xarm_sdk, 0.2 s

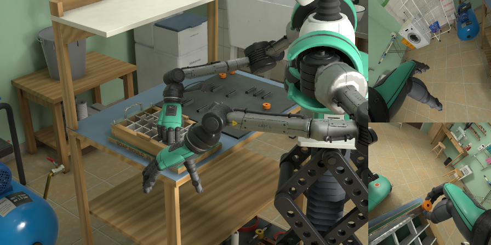R 452 -22 896, 0 0 -100, -9 100 0, 24, tips 15 26 125, 24 66 126, 6 64 125, -10 40 66, -21 39 59. L 338 451 1068, 0 0 -100, -100 0 0, 96, tips 15 12 123, 21 -106 124, 4 -106 125, -13 -107 122, -28 -104 102. Base. Camera 46 1548 1833, 21 -86 -47, -98 -22 -3
right.set_servo_cartesian([451.7, -22.3, 895.6, -179.8, -0.2, -175.0])
right.set_gripper_position(214)
right.move_thumb(15.2, 26.0, 124.6)
right.move_index(23.8, 66.2, 125.6)
right.move_middle(6.0, 64.1, 125.3)
right.move_ring(-9.8, 40.4, 66.1)
right.move_little(-21.2, 39.2, 59.5)
left.set_servo_cartesian([337.5, 450.5, 1067.9, -179.9, -0.1, -90.0])
left.set_gripper_position(850)
left.move_thumb(15.1, 12.0, 123.1)
left.move_index(21.1, -105.7, 124.2)
left.move_middle(4.0, -106.2, 125.3)
left.move_ring(-12.5, -106.9, 121.5)
left.move_little(-28.1, -104.4, 102.2)
base.move(0.0, 0.0, 0.0)

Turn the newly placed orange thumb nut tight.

right.set_servo_cartesian([449.8, -22.9, 896.2, -179.5, -0.2, -204.0])
right.set_gripper_position(74)
right.move_thumb(16.0, 35.8, 122.1)
right.move_index(22.8, 62.1, 124.0)
right.move_middle(6.0, 61.3, 123.9)
right.move_ring(-9.8, 40.4, 63.6)
right.move_little(-21.2, 39.2, 57.4)
left.set_servo_cartesian([336.2, 449.2, 1069.0, -179.8, -0.1, -90.0])
base.move(0.1, 0.1, 0.0)
